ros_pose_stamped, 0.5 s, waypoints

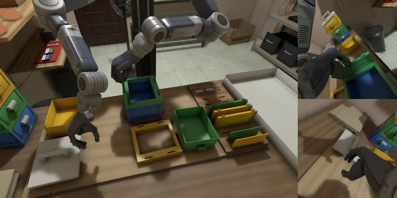R 631 -327 103, 15 22 -97, 8 -97 -21, 34, tips 15 22 124, 24 71 126, 6 71 126, -10 40 66, -21 39 59. L 421 -176 207, -1 -8 -100, 0 100 -8, 1, tips 15 -40 124, 22 -56 125, 5 -56 125, -10 -43 56, -22 -42 51. Base. Camera 980 -164 627, -70 12 -70, 19 98 -2
right_pose: {position: {x: 0.6307, y: -0.3271, z: 0.1034}, orientation: {x: -0.991, y: -0.034, z: -0.078, w: 0.107}}
right_gripper: {position: 0.0339}
right_thumb: {thumb_x: 0.0148, thumb_y: 0.0222, thumb_z: 0.1240}
right_index: {index_x: 0.0241, index_y: 0.0711, index_z: 0.1257}
right_middle: {middle_x: 0.0064, middle_y: 0.0712, middle_z: 0.1258}
right_ring: {ring_x: -0.0097, ring_y: 0.0400, ring_z: 0.0656}
right_little: {little_x: -0.0214, little_y: 0.0390, little_z: 0.0594}
left_pose: {position: {x: 0.4209, y: -0.1762, z: 0.2069}, orientation: {x: 0.000, y: -0.999, z: 0.042, w: 0.003}}
left_gripper: {position: 0.0012}
left_thumb: {thumb_x: 0.0147, thumb_y: -0.0401, thumb_z: 0.1237}
left_index: {index_x: 0.0225, index_y: -0.0563, index_z: 0.1248}
left_middle: {middle_x: 0.0055, middle_y: -0.0564, middle_z: 0.1247}
left_ring: {ring_x: -0.0099, ring_y: -0.0430, ring_z: 0.0559}
left_little: {little_x: -0.0222, little_y: -0.0419, little_z: 0.0514}
base: {forward: 0.0000, left: 0.0000, turn_left: 0.000}

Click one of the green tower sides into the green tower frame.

right_pose: {position: {x: 0.6296, y: -0.3269, z: 0.1046}, orientation: {x: -0.991, y: -0.035, z: -0.078, w: 0.106}}
right_gripper: {position: 0.0344}
right_thumb: {thumb_x: 0.0147, thumb_y: 0.0222, thumb_z: 0.1239}
right_index: {index_x: 0.0241, index_y: 0.0708, index_z: 0.1257}
right_middle: {middle_x: 0.0062, middle_y: 0.0709, middle_z: 0.1257}
right_little: {little_x: -0.0217, little_y: 0.0393, little_z: 0.0589}
left_pose: {position: {x: 0.4198, y: -0.1763, z: 0.2112}, orientation: {x: 0.001, y: -0.999, z: 0.043, w: 0.002}}
left_gripper: {position: 0.0000}
left_thumb: {thumb_x: 0.0197, thumb_y: -0.0751, thumb_z: 0.1047}
left_index: {index_x: 0.0205, index_y: -0.0383, index_z: 0.1168}
left_middle: {middle_x: 0.0045, middle_y: -0.0394, middle_z: 0.1157}
left_ring: {ring_x: -0.0100, ring_y: -0.0431, ring_z: 0.0555}
left_little: {little_x: -0.0212, little_y: -0.0410, little_z: 0.0512}
base: {forward: 0.0000, left: 0.0001, turn_left: 0.000}
